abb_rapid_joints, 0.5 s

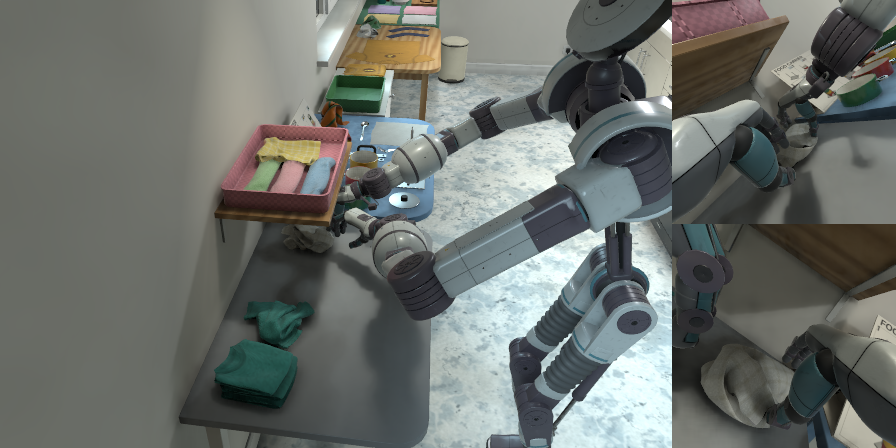R joints 49 54 -64 87 -19 -21 88, 789 -347 794, 49 7 -87, 86 13 49, 85, tips 22 5 153, 30 110 154, 5 110 154. L joints 74 19 -102 95 -16 -46 92, 661 -214 829, 41 -29 -87, -71 50 -50, 35, tips 21 -30 153, 30 -86 155, 6 -86 155. Torso joints 536. Base. Camera 456 1285 1892, 13 -82 -56, -99 -15 -1
T_ROB_R: MoveAbsJ [49.4,54.0,-63.9,86.7,-19.2,-21.0,88.0], vmax, fine, tool0;
T_ROB_R: g_MoveTo 84.6;
T_ROB_R: Set_thumb [21.6,5.3,153.3];
T_ROB_R: Set_index [30.0,110.4,154.5];
T_ROB_R: Set_middle [5.4,110.3,154.2];
T_ROB_L: MoveAbsJ [74.0,19.3,-101.8,95.5,-16.1,-46.1,91.8], vmax, fine, tool0;
T_ROB_L: g_MoveTo 35.1;
T_ROB_L: Set_thumb [20.8,-30.4,153.1];
T_ROB_L: Set_index [29.9,-85.8,154.6];
T_ROB_L: Set_middle [5.6,-85.9,154.7];
Set_torso [536.4];
Set_base [0.0,0.0,0.0];

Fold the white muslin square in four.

T_ROB_R: MoveAbsJ [47.7,53.0,-61.9,85.9,-21.7,-20.5,88.8], vmax, fine, tool0;
T_ROB_R: g_MoveTo 84.8;
T_ROB_R: Set_thumb [21.7,4.9,153.3];
T_ROB_R: Set_index [30.0,110.6,154.4];
T_ROB_R: Set_middle [5.4,110.5,154.2];
T_ROB_L: g_MoveTo 35.4;
T_ROB_L: Set_thumb [20.9,-30.1,153.1];
T_ROB_L: Set_middle [5.7,-86.2,154.7];
Set_base [-0.1,0.0,0.0];
